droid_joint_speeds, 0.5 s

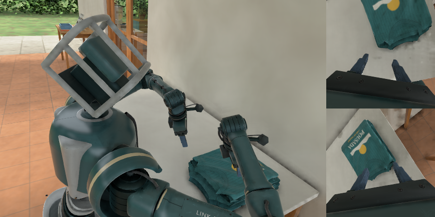R joints 88 54 -69 121 -101 91 87, 459 -189 244, 42 12 -90, -33 -91 -27, 68. L joints 101 22 -84 119 83 -99 61, 395 40 231, 37 5 -93, -51 -82 -24, 68. Torso joints 366. Base. Camera -84 -600 757, 44 78 -45, 88 -47 6

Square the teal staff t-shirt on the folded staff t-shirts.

[-0.27, 0.18, 0.00, 0.24, -0.30, -0.31, 0.65, 0.47, -0.03, -0.06, -0.24, 0.11, -0.39, 0.08, -0.37, 0.47, 0.000, 0.000, 0.000, 0.000]
